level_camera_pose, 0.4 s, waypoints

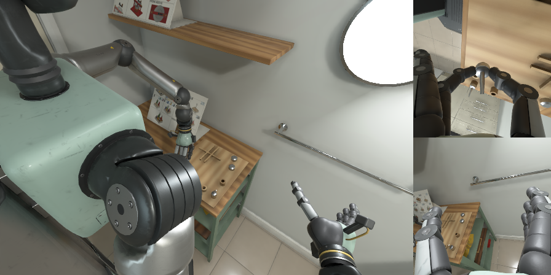R 323 459 258, 32 21 92, 90 25 -37, 126, tips 0 -75 145, 23 74 147, 0 74 147, -23 74 147. L -70 726 621, 5 95 -32, 48 26 84, 17, tips 0 19 144, 23 -85 143, 0 -16 146, -23 -83 144. Base. Camera 851, 3 68 73, 100 -4 0
R581615315532521592590525463126t500500500i500500500m500500500r500500500 L482682405505595468548526584017t500500500i500500500m500500500r500500500 B500500500

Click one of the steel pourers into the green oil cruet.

R581615314532521592590525463126 L462671425525590465544522587002t500473487i500495497m500539476r500495496
